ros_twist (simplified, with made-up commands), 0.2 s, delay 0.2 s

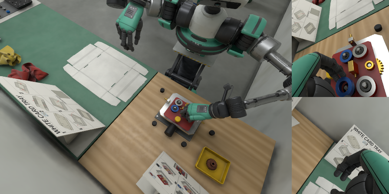R 468 -179 359, 0 0 -100, 100 -1 0, 23, tips 15 28 124, 24 66 126, 6 66 125, -10 40 66, -21 39 60. L 496 155 115, 0 0 -100, -26 97 0, 33, tips 15 -22 124, 24 -70 126, 6 -69 125, -10 -42 56, -22 -42 51. Base. Camera 842 97 766, -43 -24 -87, -53 85 3

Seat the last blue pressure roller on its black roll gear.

right_twist: {linear: {x: 0.000, y: 0.000, z: 0.000}, angular: {x: 0.00, y: 0.00, z: 0.00}}
right_gripper: {position: 0.023}
right_thumb: {thumb_x: 0.000, thumb_y: 0.000, thumb_z: 0.000}
right_index: {index_x: 0.000, index_y: 0.000, index_z: 0.000}
right_middle: {middle_x: 0.000, middle_y: 0.000, middle_z: 0.000}
right_ring: {ring_x: 0.000, ring_y: 0.000, ring_z: 0.000}
right_little: {little_x: 0.000, little_y: 0.000, little_z: 0.000}
left_twist: {linear: {x: -0.001, y: 0.004, z: -0.018}, angular: {x: 0.00, y: 0.00, z: 0.00}}
left_gripper: {position: 0.018}
left_thumb: {thumb_x: 0.000, thumb_y: 0.000, thumb_z: 0.000}
left_index: {index_x: 0.000, index_y: 0.000, index_z: 0.000}
left_middle: {middle_x: 0.000, middle_y: 0.000, middle_z: 0.000}
left_ring: {ring_x: 0.000, ring_y: 0.000, ring_z: 0.000}
left_little: {little_x: 0.000, little_y: 0.000, little_z: 0.000}
cmd_vel: {linear: {x: 0.000, y: 0.000}, angular: {z: 0.00}}
